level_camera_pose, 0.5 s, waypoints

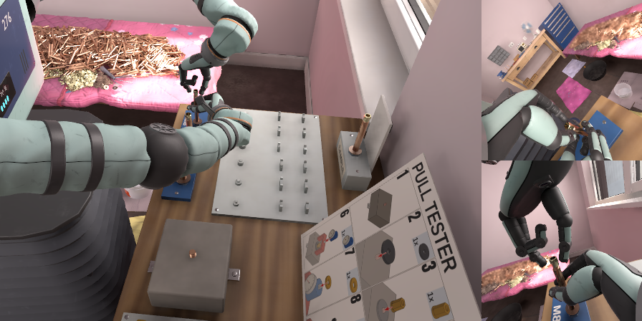R -96 609 767, -80 45 40, 45 0 89, 0, tips 13 30 105, 14 47 105, 5 37 62. L -88 557 763, 0 100 0, 98 0 -20, 9, tips 13 -24 104, 13 -55 105, 6 -37 59. Base. Camera 668, 3 72 69, 100 -4 0
R476652442420545540545500589000t500500500i500500500m500500500 L478639441500600500598500480009t500500500i500500500m500500500 B500500500

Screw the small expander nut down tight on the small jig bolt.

R476652442421546540546501589000t500501499i500501500 L478639441500600499571500570008i500501500m500500503
